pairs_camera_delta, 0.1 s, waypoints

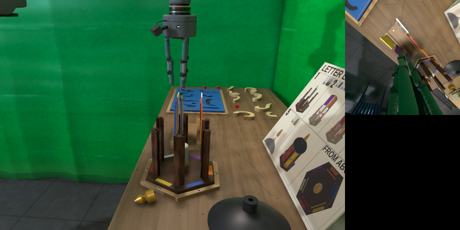R 22 -111 855, 0 92 38, 99 4 -11, 34. Base. Camera 383, 0 -94 -34

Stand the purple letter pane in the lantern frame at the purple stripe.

position x=+0 y=+6 z=+19 rotation rx=+0.8 ry=+0.0 rz=-0.4 | base forward=+0 left=+0 turn_left=+0.0
